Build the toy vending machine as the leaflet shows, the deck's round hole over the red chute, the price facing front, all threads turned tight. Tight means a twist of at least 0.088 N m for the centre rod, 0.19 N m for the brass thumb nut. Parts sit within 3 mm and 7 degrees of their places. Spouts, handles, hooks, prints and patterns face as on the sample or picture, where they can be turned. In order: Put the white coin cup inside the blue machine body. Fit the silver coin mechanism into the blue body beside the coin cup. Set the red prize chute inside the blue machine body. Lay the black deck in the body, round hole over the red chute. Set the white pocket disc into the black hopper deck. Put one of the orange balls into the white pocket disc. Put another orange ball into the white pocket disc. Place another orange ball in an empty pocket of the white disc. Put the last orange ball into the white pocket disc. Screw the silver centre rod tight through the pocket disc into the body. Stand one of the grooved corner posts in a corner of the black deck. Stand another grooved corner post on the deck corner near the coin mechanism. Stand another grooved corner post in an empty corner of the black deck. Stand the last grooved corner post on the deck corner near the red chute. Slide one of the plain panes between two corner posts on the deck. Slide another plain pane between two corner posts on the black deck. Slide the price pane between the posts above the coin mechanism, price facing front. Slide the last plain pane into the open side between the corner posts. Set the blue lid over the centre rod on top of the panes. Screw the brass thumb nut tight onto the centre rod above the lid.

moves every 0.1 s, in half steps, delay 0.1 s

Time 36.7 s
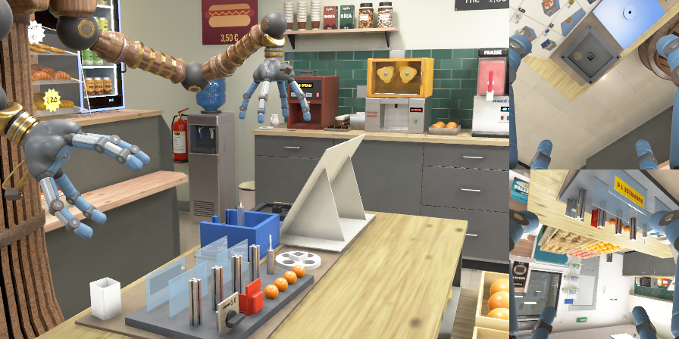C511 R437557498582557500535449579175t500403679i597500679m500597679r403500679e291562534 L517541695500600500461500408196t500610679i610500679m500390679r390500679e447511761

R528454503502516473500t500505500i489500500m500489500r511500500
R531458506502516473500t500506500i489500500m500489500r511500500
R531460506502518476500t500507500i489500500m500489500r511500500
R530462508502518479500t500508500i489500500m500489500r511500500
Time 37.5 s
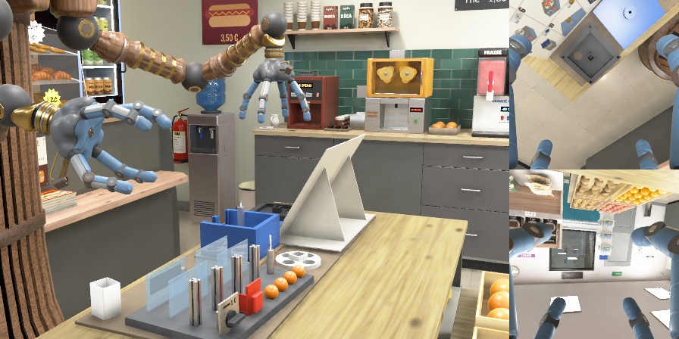C511 R453539500594527477535436568132t500420679i572500679m500572679r428500679e309577555 L517541695500600500461500408196t500610679i610500679m500390679r390500679e447511761

R535490508502518493500t500509500i497500500m500497500r503500500
R534494509501518496500t500509500
R531496509501516501500t500506499i486500498m500486498r514500498
R530500508500514506500t500501500i499500500m500499500r501500500
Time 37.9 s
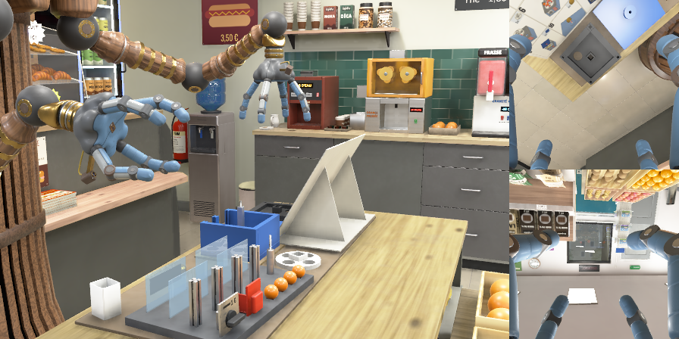C511 R461537502591523465541434563117t500431679i567500679m500567679r433500679e321582562 L517541695500600500461500408196t500610679i610500679m500390679r390500679e447511761

R528504509500508511500t500501500
R522508509500504514500
R518510507500500517500i503500500m500503500r497500500
R511510506498494521500
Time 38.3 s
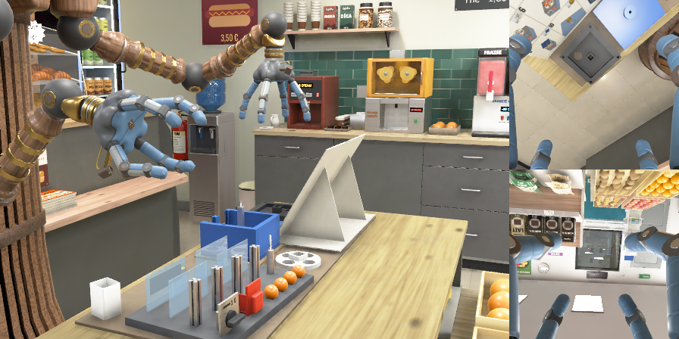C511 R467539503587531460550438561114t500433679i566500679m500566679r434500679e336585566 L517541695500600500461500408196t500610679i610500679m500390679r390500679e447512761

R503510506497484528500
R497510506497478531500
R490510504497474531500
R486508503497470531500
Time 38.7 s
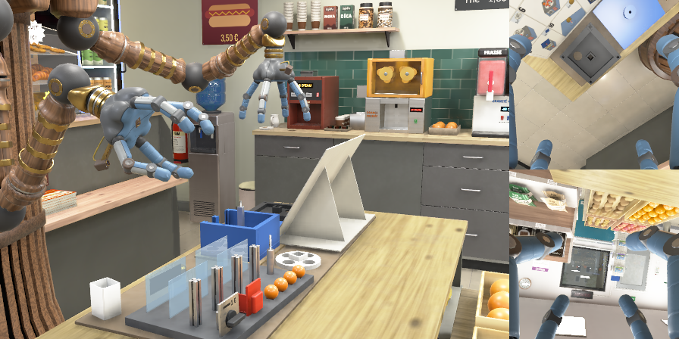C511 R468542505583547470553450569114t500433679i567500679m500567679r433500679e359585573 L517541695500600500461500408196t500610679i610500679m500390679r390500679e447512761

R486504503497472525500
R489500500498482516500
R493500498500492508500
R493500498500496506500
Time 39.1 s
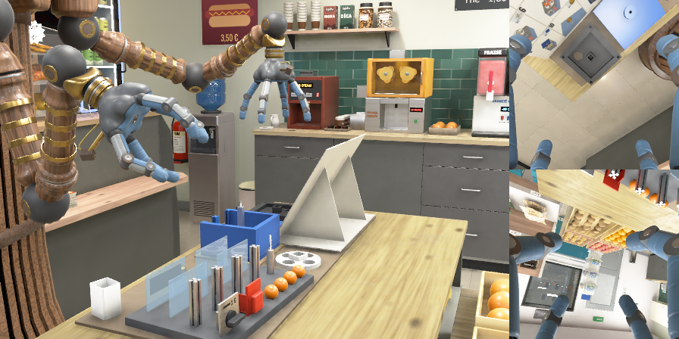C511 R466543506579559483547460579114t500433679i567500679m500567679r433500679e376581575 L517541695500600500461500408196t500610679i610500679m500390679r390500679e447512761

R493500498500496506500
R496498499
R496500499500496503500
R496500499499496504500
